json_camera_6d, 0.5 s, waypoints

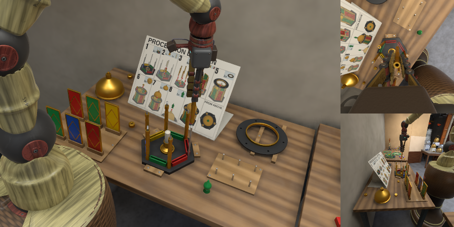R 75 -60 1042, -5 76 65, 7 66 -75, 13. Base. Camera 929, 4 -76 -65
{"arm": {"position": [0.075, -0.060, 1.042], "rotation": [0.996, -0.011, 0.087, 0.073, 0.656, -0.752], "gripper": 0.013}, "base": [0.000, 0.000, 0.000]}

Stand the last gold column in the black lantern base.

{"arm": {"position": [0.072, 0.020, 1.109], "rotation": [0.996, -0.005, 0.092, 0.073, 0.653, -0.754], "gripper": 0.008}, "base": [0.000, 0.000, 0.000]}
